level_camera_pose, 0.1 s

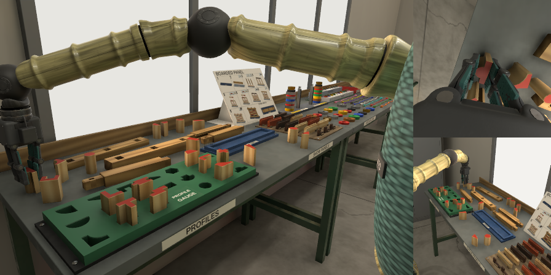R -456 307 668, 0 100 1, 56 0 83, 22. Base. Camera 354, 0 29 96, 100 -1 0
R386577417500600501556500583022 B500500500

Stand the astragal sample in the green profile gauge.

R386577417500600501556500583013
